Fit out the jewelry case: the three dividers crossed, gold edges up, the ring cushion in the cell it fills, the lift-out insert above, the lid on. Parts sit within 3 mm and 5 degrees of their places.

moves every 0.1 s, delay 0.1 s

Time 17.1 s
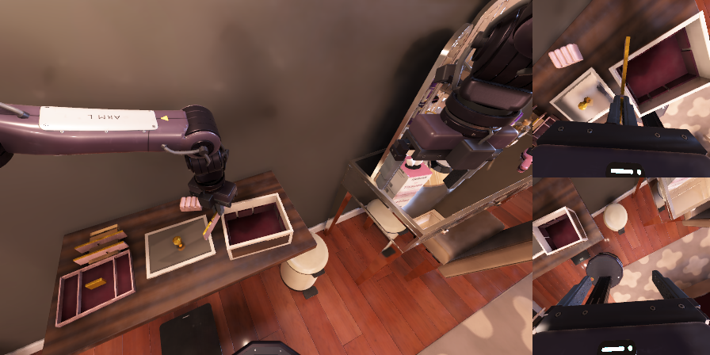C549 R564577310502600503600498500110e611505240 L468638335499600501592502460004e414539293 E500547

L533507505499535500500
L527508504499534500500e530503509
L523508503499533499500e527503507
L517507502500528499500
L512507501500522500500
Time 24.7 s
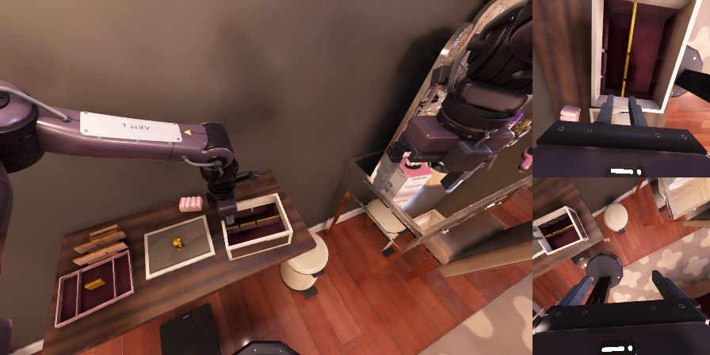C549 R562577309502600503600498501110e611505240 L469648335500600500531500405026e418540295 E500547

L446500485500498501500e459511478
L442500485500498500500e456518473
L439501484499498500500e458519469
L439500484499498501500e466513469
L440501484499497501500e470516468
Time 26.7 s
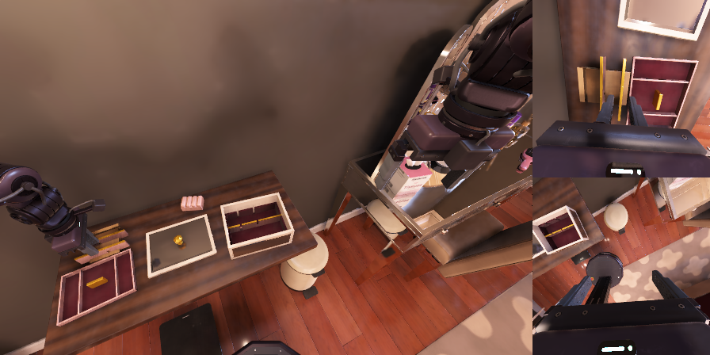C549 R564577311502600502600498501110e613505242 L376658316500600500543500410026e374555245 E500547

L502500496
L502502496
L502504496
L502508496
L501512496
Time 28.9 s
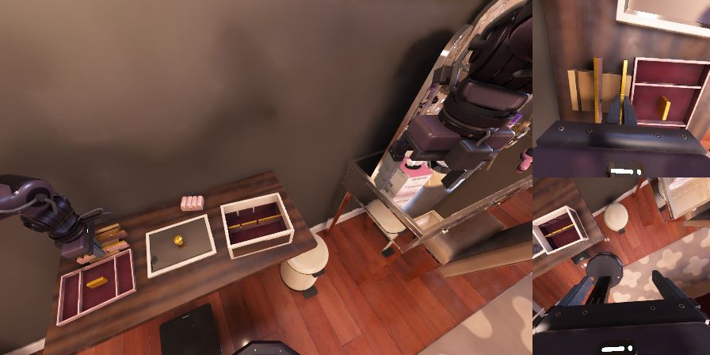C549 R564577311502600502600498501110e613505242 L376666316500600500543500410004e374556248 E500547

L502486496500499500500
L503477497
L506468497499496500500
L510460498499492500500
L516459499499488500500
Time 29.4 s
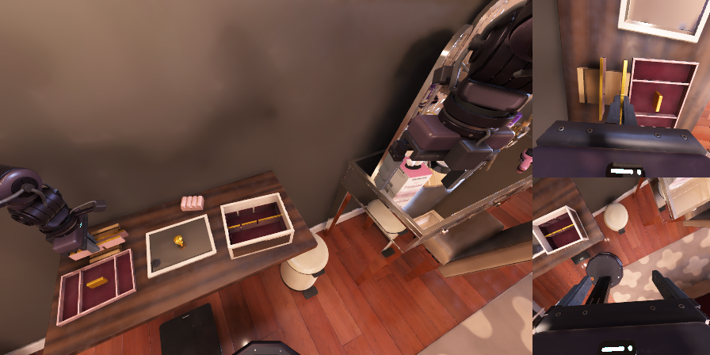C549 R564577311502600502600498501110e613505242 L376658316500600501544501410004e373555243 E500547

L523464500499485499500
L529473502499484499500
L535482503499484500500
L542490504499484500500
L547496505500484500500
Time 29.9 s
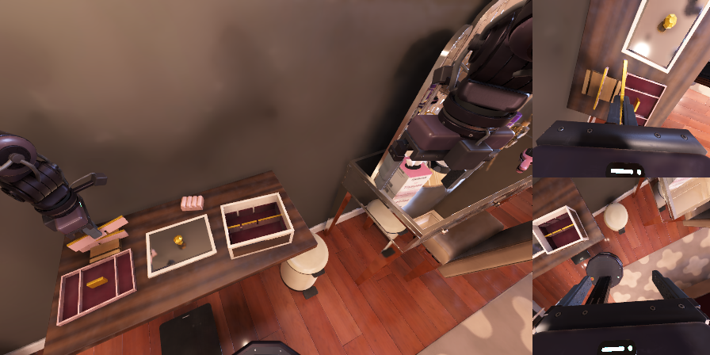C549 R564577311502600502600498501110e613505242 L389638318499600500567501426004e374553245 E500547

L553500507500483499500
L559500508500483499500e518491545
L562500508500484500500e523488549
L563500509500484500500e527489549
L565501509500483499500e531492548
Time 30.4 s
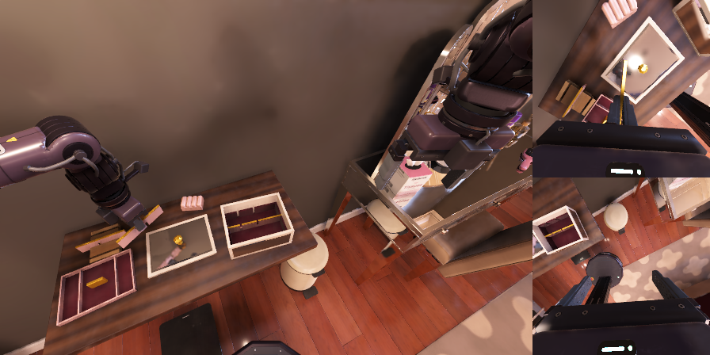C549 R564577311502600503600498501110e613505242 L417638323499600500587501450004e380548261 E500547

L565500509500483499500e534491545
L564499509500483500500e537496543
R504499497 L562500508500483500500e539499539
L557502506500484500500e541496534
L552502506500484499500e538499528
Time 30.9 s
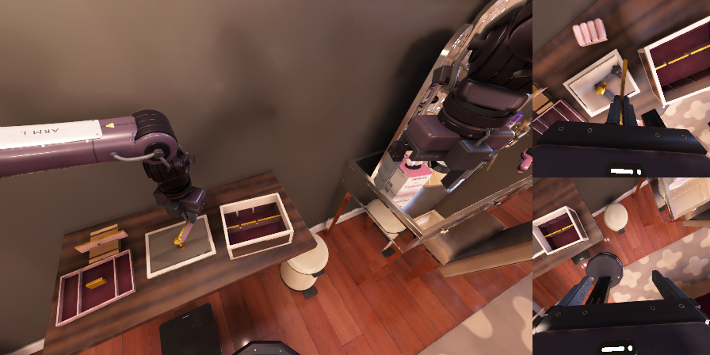C549 R563577310502600502600498501110e612505241 L450638328499600500598501480004e398542284 E500547

L545503505500483499500
L539506504500483500500
L532508503500484500500
L526509501500484500500
L520508500501486500500
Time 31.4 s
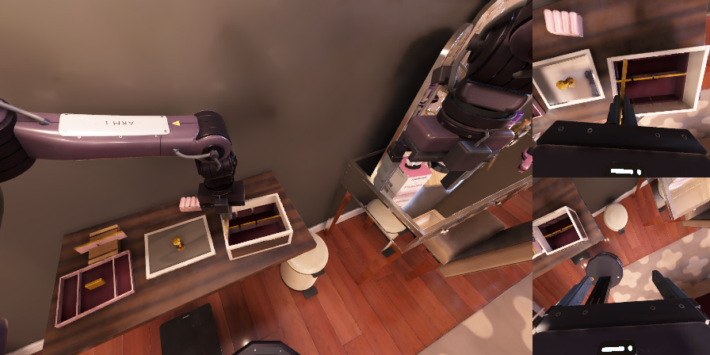C549 R563577310502600503600498501110e611505240 L473641332500600499599500510004e415544295 E500547

L515507500501489500500
L510505499500493500500
L505504498
L503502498500499500500
hold
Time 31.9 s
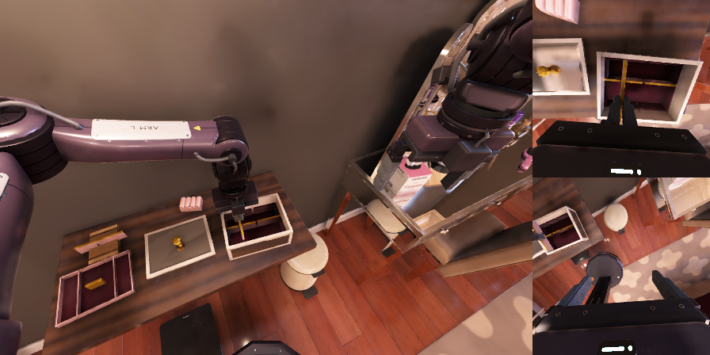C549 R562577310502600503600498501110e611505240 L479644333500600500596500528004e421547297 E500547

hold
L501501497
L501502497
L502503497
L502504497
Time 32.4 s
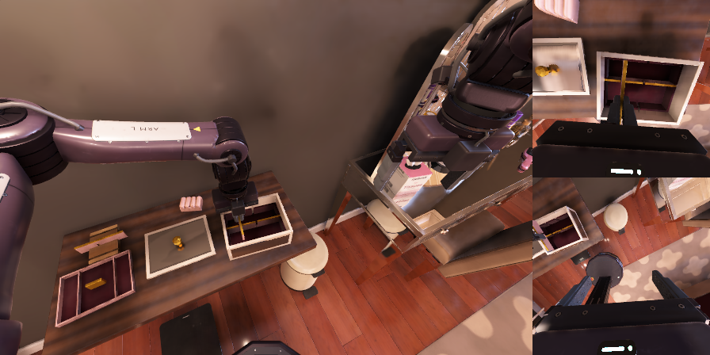C549 R563577310502600503600498501110e611505241 L479644333500600500596500528004e421547298 E500547

L502505497
L502506498
L502506498
L502506497
L502505497
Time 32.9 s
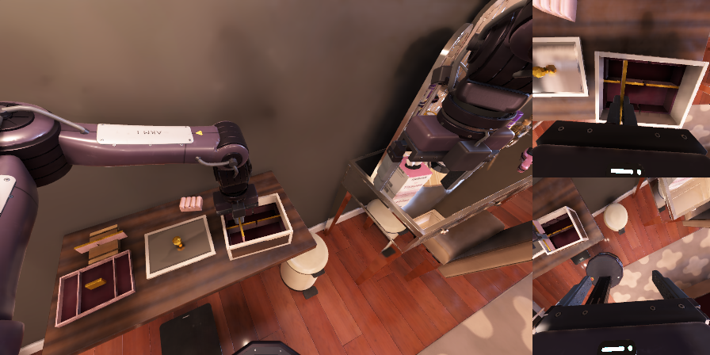C549 R563577310502600503600498501110e611505240 L479647333500600500596500528004e421549298 E500547

L502505498
L501506498
L501506498
L501506497
L502506497
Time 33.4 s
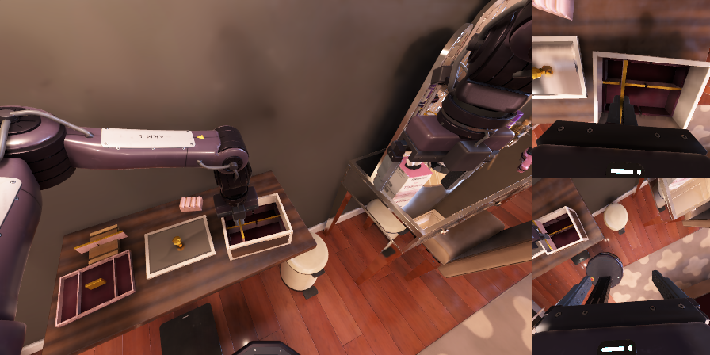C549 R563577310502600503600498501110e611505240 L479650333500600500596500528004e421550298 E500547

L502506497
L502506498
L502506498
L502505498
L502505497
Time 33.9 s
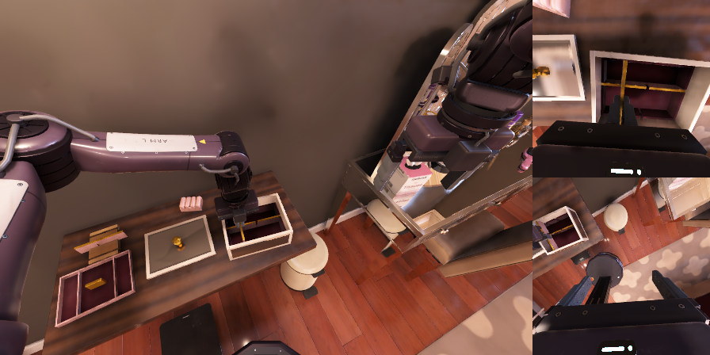C549 R563577310502600503600498501110e611505240 L479653333500600500596500528004e422552298 E500547

L501506497
L501506497
L502506498
L502506498
L502505498
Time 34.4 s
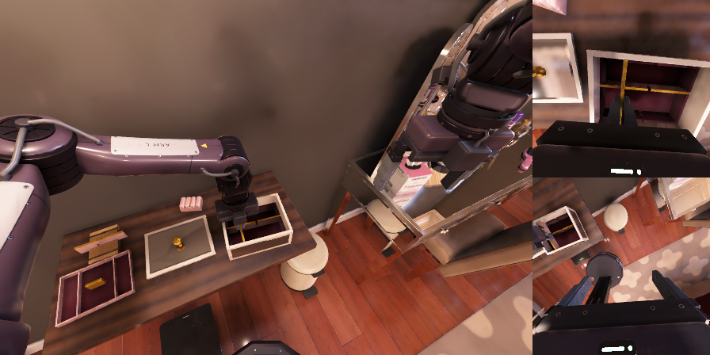C549 R563577310502600503600498501110e611505240 L479656333500600500596500528004e422554299 E500547

L502505498
L501506497
L501506497
L501506498
L502506498
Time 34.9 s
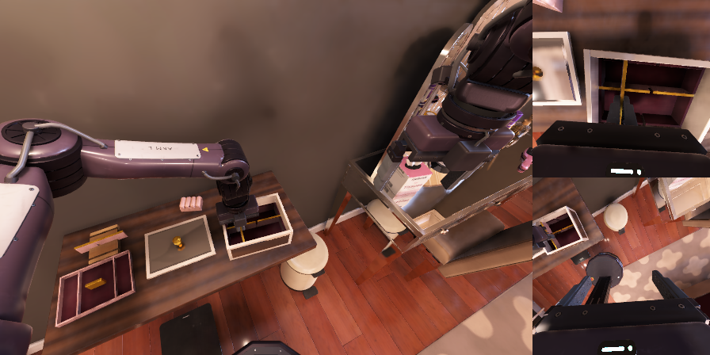C549 R563577310502600503600498501110e611505241 L479659333500600500596500528004e423555299 E500547

L502506497
L501506497500500500500
L501506497
L501506498
L501506498
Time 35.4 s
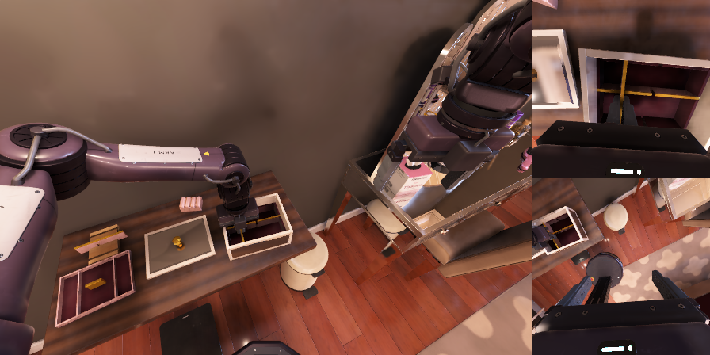C549 R563577310502600503600498501110e611505240 L479662332500600500596500528004e423557299 E500547

L502505497
L502505498
L501506498
L501506498
L502505497e504505501
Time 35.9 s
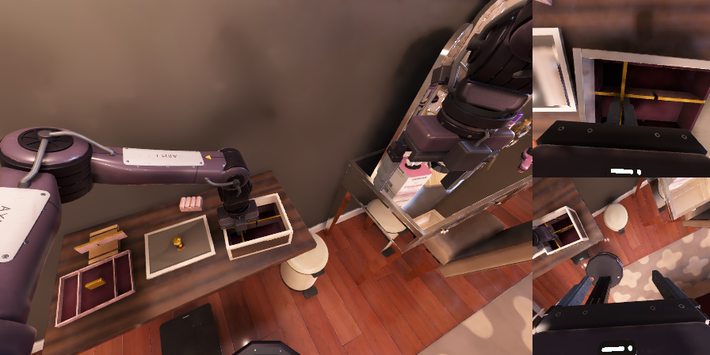C549 R563577310502600503600498501110e611505240 L479665333500600500596500528004e424559299 E500547

L502503497e504503501
hold
L502502497500500500500
hold
L500500498
hold
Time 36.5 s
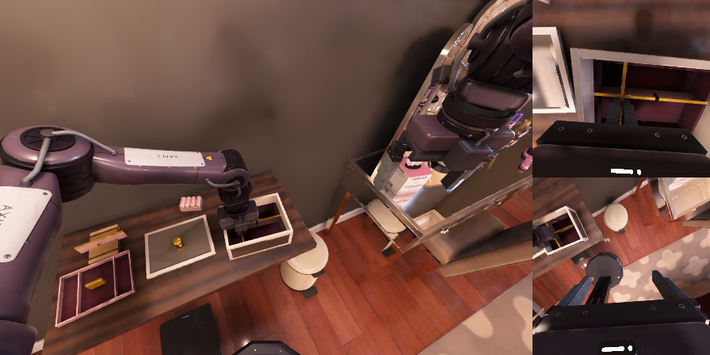C549 R563577310502600503600498501110e611505241 L479666333501600500596499528004e425559299 E500547

hold
hold
L501500498500500500522
hold
hold
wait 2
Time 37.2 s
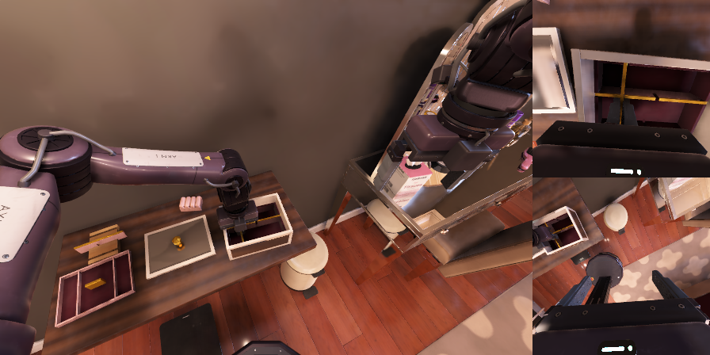C549 R563577310502600503600498501110e611505240 L479666333501600500596499528005e424558299 E500547

hold
hold
L502498497
L503494497
L503485497
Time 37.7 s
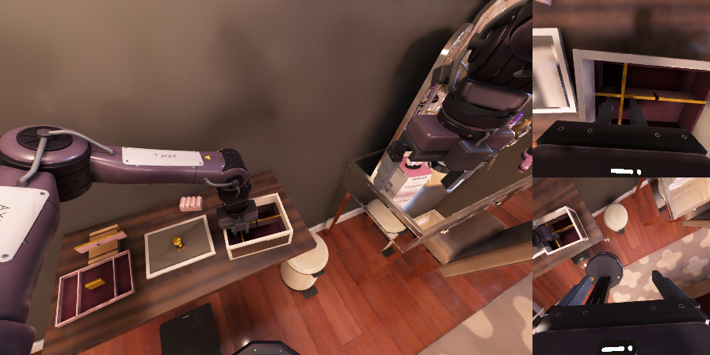C549 R563577310502600503600498501110e611505240 L479665333501600500596499528026e424558299 E500547

L502475497
L501468497
L501465497
L500470497499498501500
L497478497499494501500
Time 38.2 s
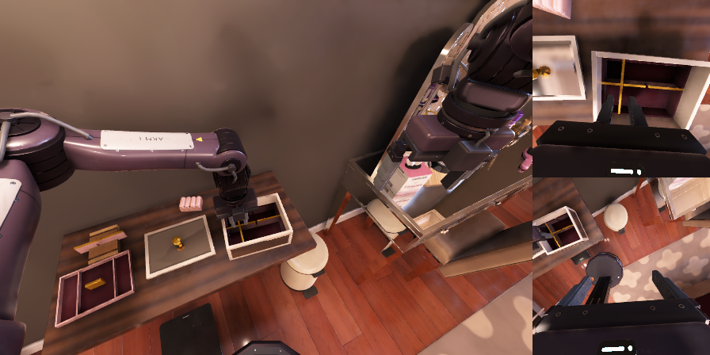C549 R563577310502600503600498501110e611505240 L479649333501600500596499528026e421551298 E500547

L492488497500489500500
L487496497500485500500
L479500496499482501500e486501494
L474501495499481501500e484496492
L468500495500480500500e477498488
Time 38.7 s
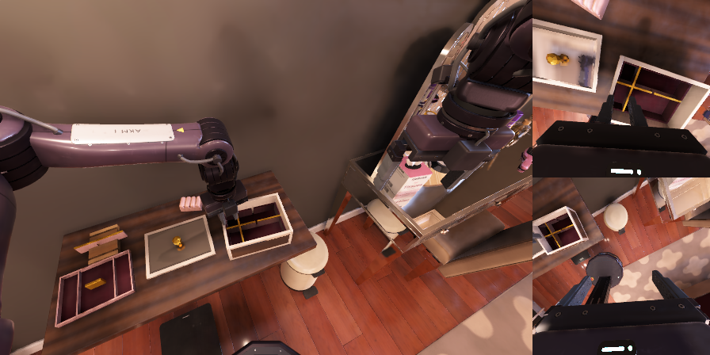C549 R563577310502600503600498501110e611505240 L471645332500600500586500552026e415548295 E500547

L462500494500480500500e471503484
L455501494500480500500e470505481
L450503493499480501500
L446504493499481501500
L442506493500481501500
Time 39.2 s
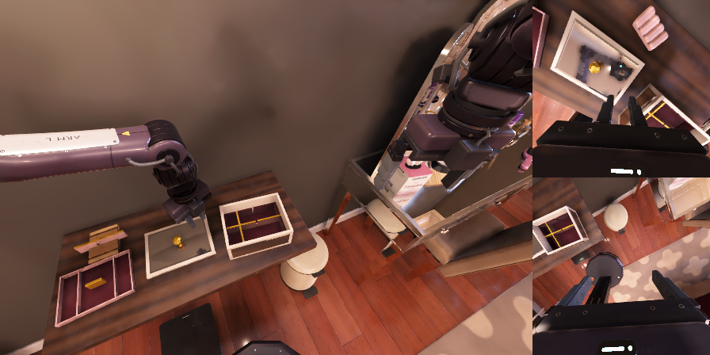C549 R563577310502600503600498501110e612505241 L446645330500600500560500580026e398546284 E500547

L441507493500480500500
L441508493500480500500
L441509494500480501500e486507481
L441509494499480501500e488509483
L444508494500481501500e492512487
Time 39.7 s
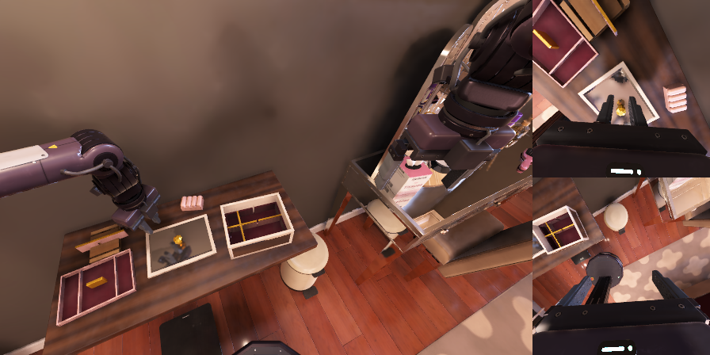C549 R564577310502600503600498501110e613505242 L414649329501600500527500596026e383550267 E500547

L447510492500481501500e496509493
L452509493500480500500
L457509493499480500500
L464509494499480501500
L470508495500480501500
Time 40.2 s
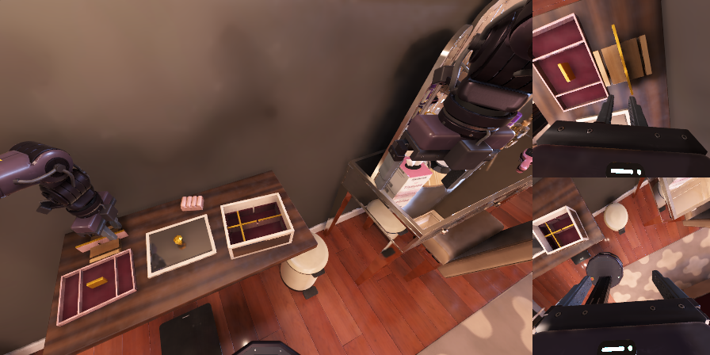C549 R564577311502600502600498501110e613505242 L386655327500600500490500599026e377554256 E500547

L476507495500481500500
L482506494500482500500
L488504495500486500500
L493503496499490500500
hold
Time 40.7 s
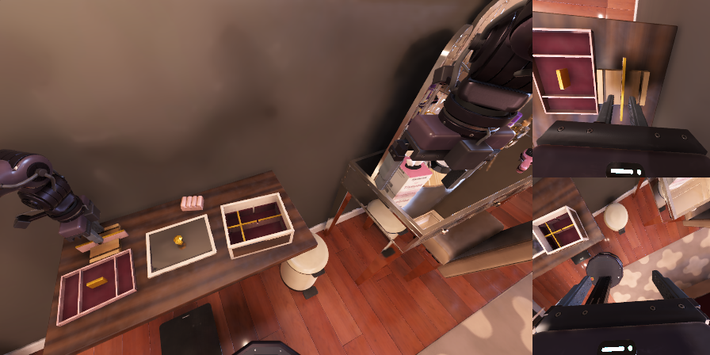C549 R564577311502600502600498501110e613505242 L374658326500600500459500591026e376556253 E500547

L502500496
hold
L502500496500499500500
hold
hold
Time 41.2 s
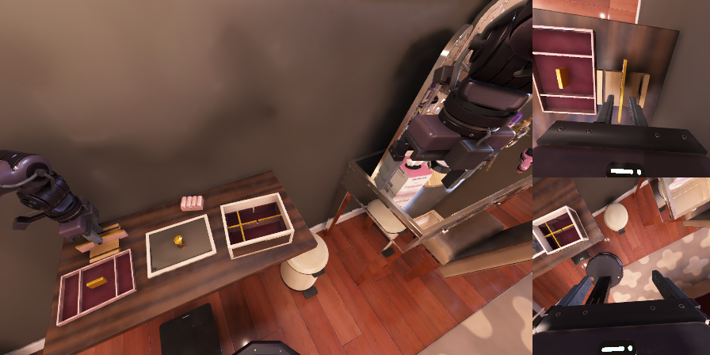C549 R564577311502600502600498501110e613505242 L374658326500600500457500590026e376556253 E500547

L502502496
L502504497
L502508497
L502511496
L502513495
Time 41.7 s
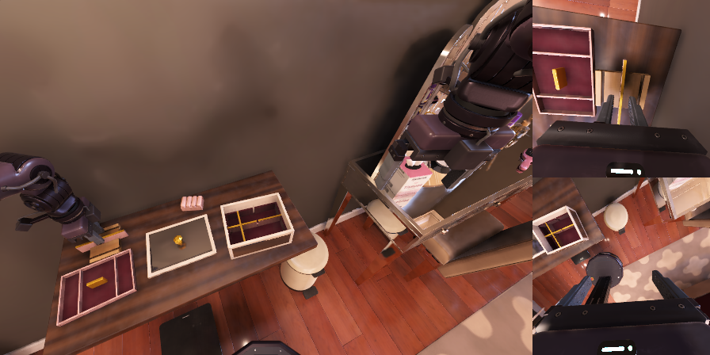C549 R564577311502600502600498501110e613505242 L374661326500600500456500590026e376556254 E500547

L502512496
L501509496
L502505497
L502502496
hold
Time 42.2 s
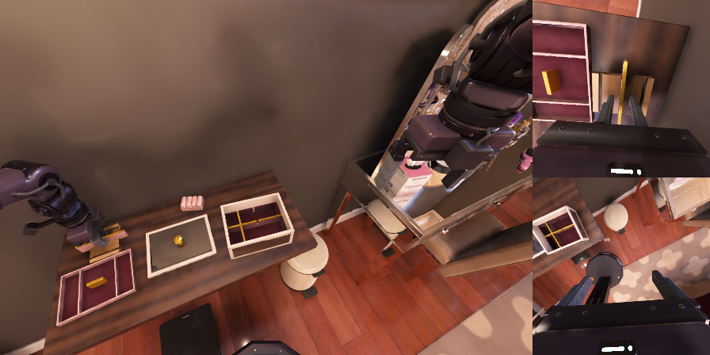C549 R564577311502600502600498501110e613505242 L374666326500600500456500590026e377558256 E500547

hold
hold
L503500496500500500474
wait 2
L503500496499500500500
hold
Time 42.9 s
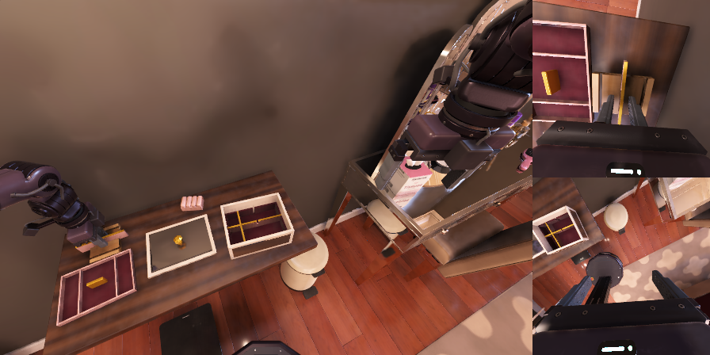C549 R564577311502600502600498501110e613505242 L373666326500600500456500590019e377558255 E500547

hold
hold
hold
L502498496
L502494496
L503486496500501500500
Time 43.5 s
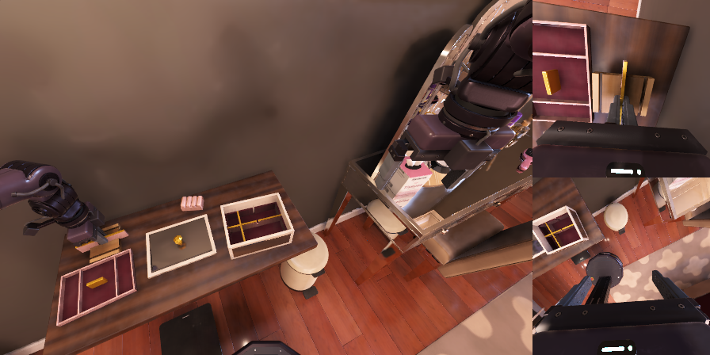C549 R564577311502600502600498501110e613505242 L373665326500600500456500590004e377558256 E500547

L505477496
L508468496499504500500e506492516
L513461497499509500500
L518459498499513500500
L524464498499516500500
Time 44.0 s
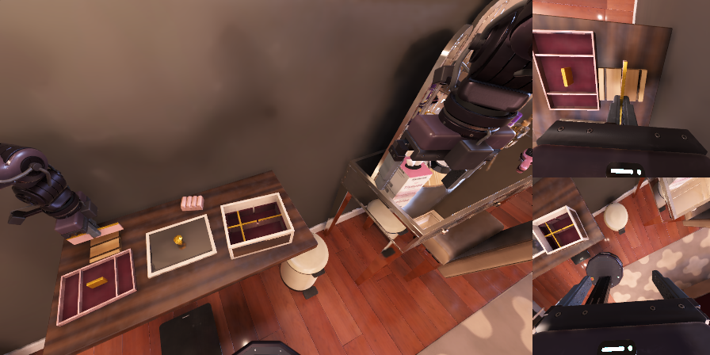C549 R564577311502600502600498501110e613505242 L375651326500600501463499593004e376554251 E500547

L530472500499518500500
L535482501499518499500
L542490502499518499500
L548496502499519500500e513493532
L554500503499519500500e516493536
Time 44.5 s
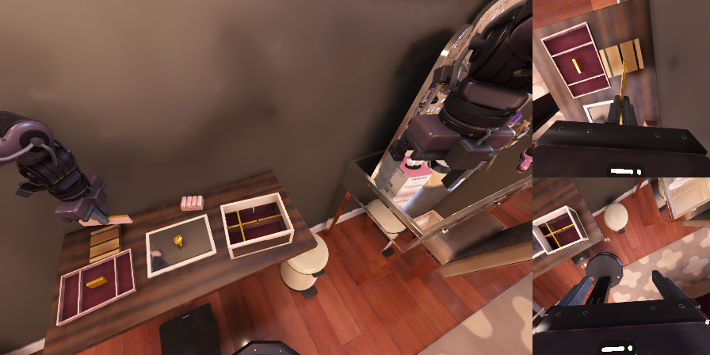C549 R564577311502600502600498501110e613505242 L391637328500600500495500600004e376551254 E500547

L559500504500518500500e519492538
L563500503500518500500e523489540
L565500504500518499500e528490543
L565500504499518499500
L566501504499519500500
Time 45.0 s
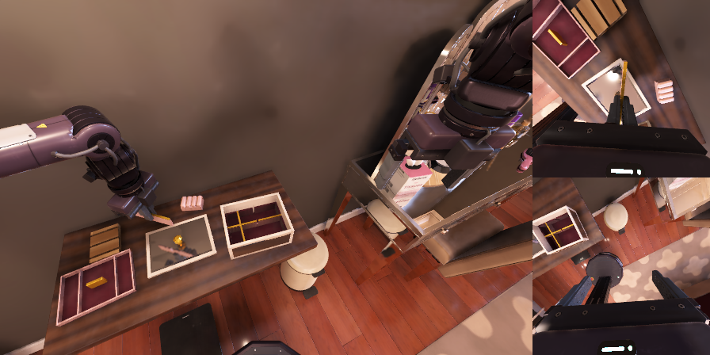C549 R564577311502600502600498501110e613505242 L422637331499600500530500595004e385545269 E500547

L566501504500519500500
L566500504500518499500
L564500504500518499500
L562500503500518500500e543502530
L558501503500518500500e545500526
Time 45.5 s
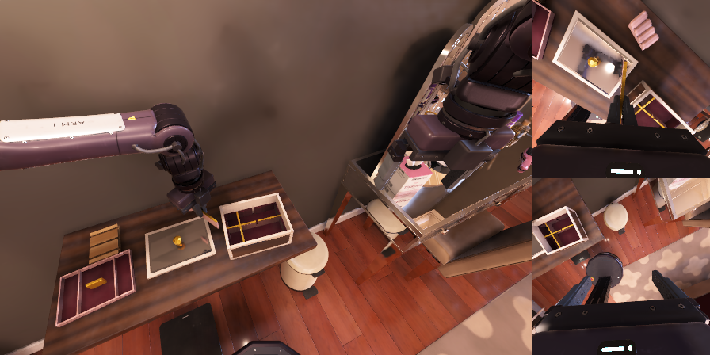C549 R563577310502600502600498501110e612505241 L457638334500600500562500579004e404543288 E500547

L552502502500518500500
L546504502500519499500
L539506501500519499500
L532508500500518500500
L527509500500518500500
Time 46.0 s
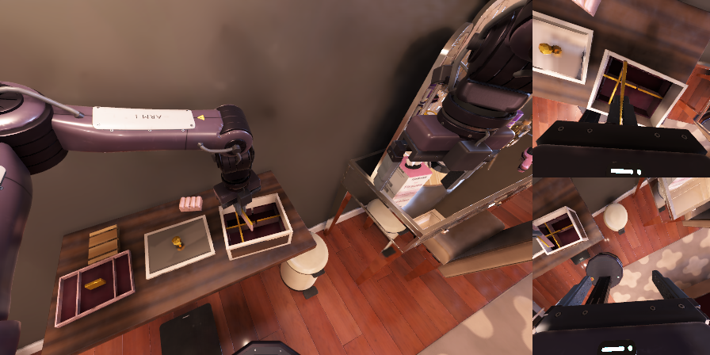C549 R562577310502600503600498501110e611505240 L482639336500600500585500552004e425543298 E500547

L521508499500516500500
L515507499501512500500
L509506498500507500500
L504504498500503500500
L502502498
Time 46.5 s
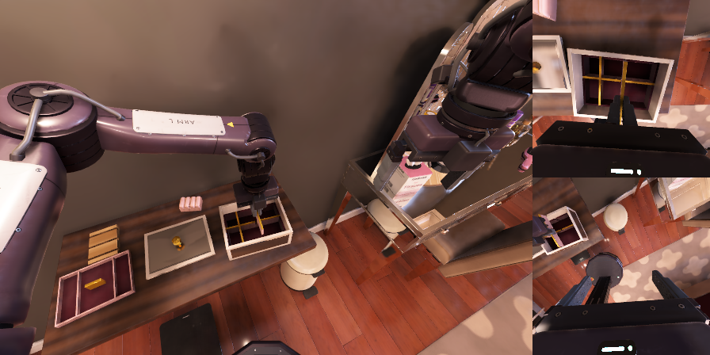C549 R562577309502600503600498501110e611505240 L492643336500600500596500529004e435544300 E500547

L501501497500500500500
hold
hold
hold
L502501498
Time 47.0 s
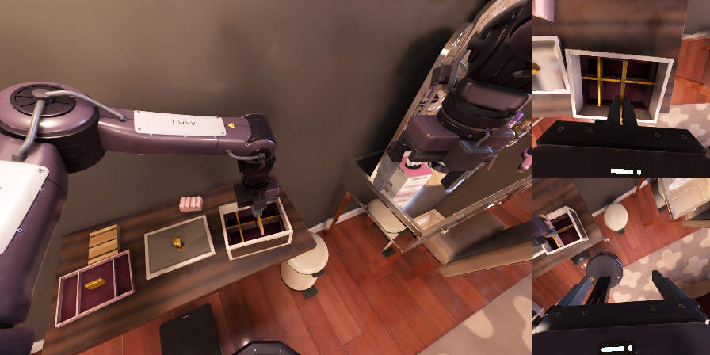C549 R562577309502600503600498501110e611505240 L492644337500600500596500527004e435544300 E500547

L501502498
L501504498
L501505497
L501506497
L501506497
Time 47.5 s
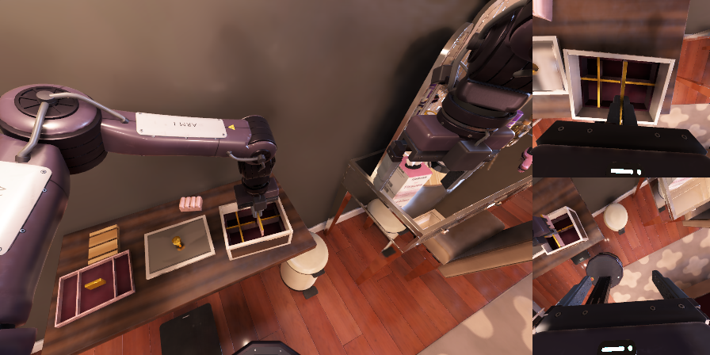C549 R562577309502600503600498501110e611505240 L492645337500600500596500528004e435545300 E500547

L501506497
L502506497
L502506497
L502506498
L502506498
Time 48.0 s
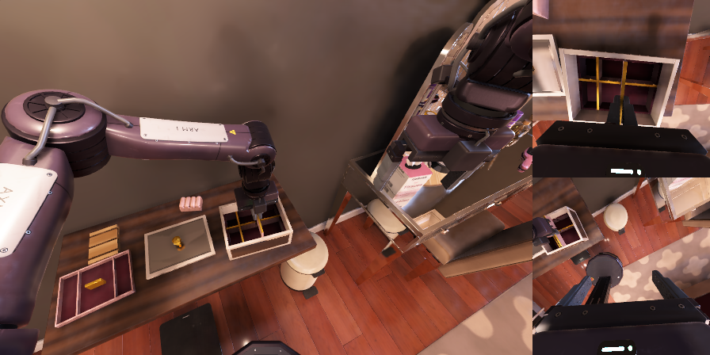C549 R562577309502600503600498501110e611505240 L492648337500600500596500528004e435547301 E500547

L501506498
L501506497
L501506497
L501506497
L501506497
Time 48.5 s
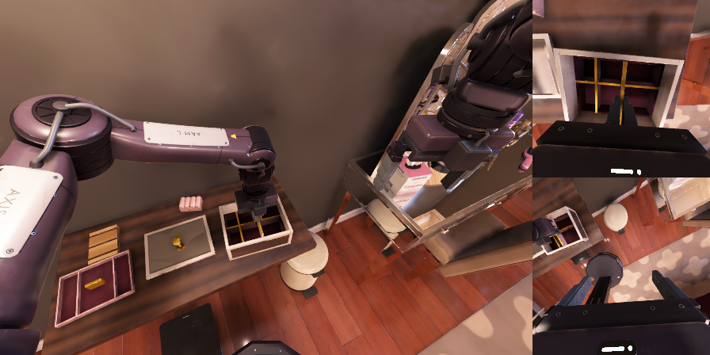C549 R562577309502600503600498501110e611505240 L492651337500600500596500528004e436549301 E500547

L501505497
L501505497
L502506498
L502506498
L501506497
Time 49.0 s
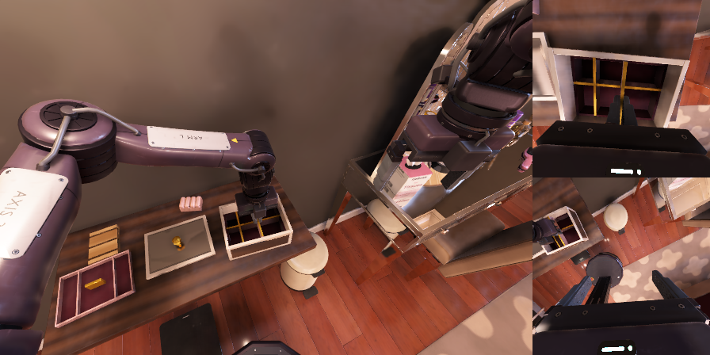C549 R562577309502600503600498501110e611505240 L492654337500600500596500527004e436550301 E500547

L501506497
L501506497500500500500
L501506498
L501506498
L501506497
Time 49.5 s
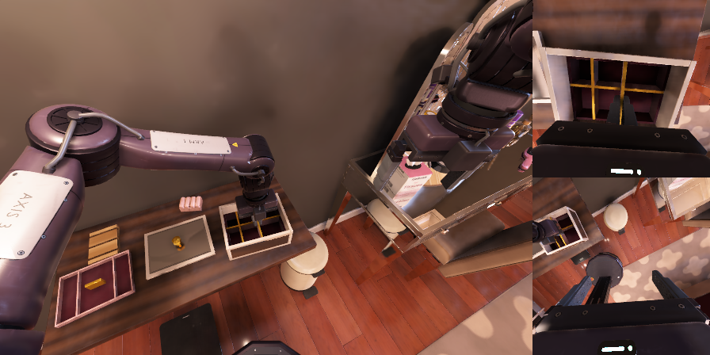C549 R562577309502600503600498501110e611505240 L492657337500600500596500527004e436552301 E500547

L501506497
L501506497
L502506498
L501506498
L501505497e504505501
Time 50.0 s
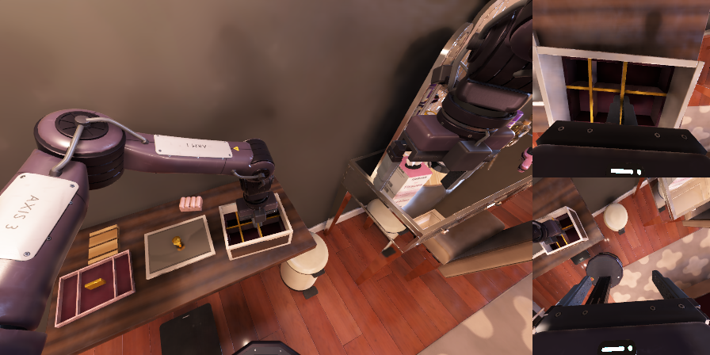C549 R562577309502600503600498501110e611505240 L492660337500600500596500528004e437554302 E500547

L501505497
L502505498
L501506497
L501506497
L501506497
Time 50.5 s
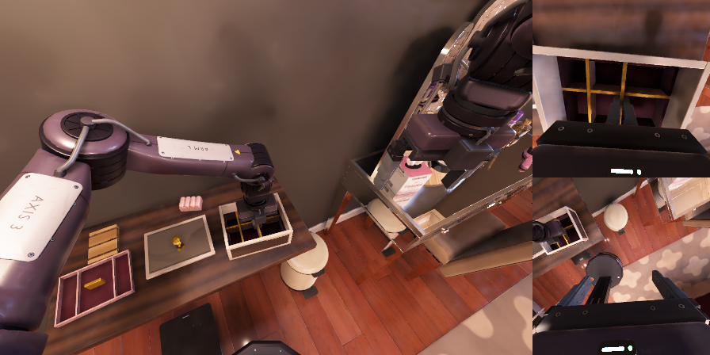C549 R562577309502600503600498501110e611504240 L492663337500600500596500527004e438554302 E500547

L501506497
L501506498
L501505498
L501503497
hold
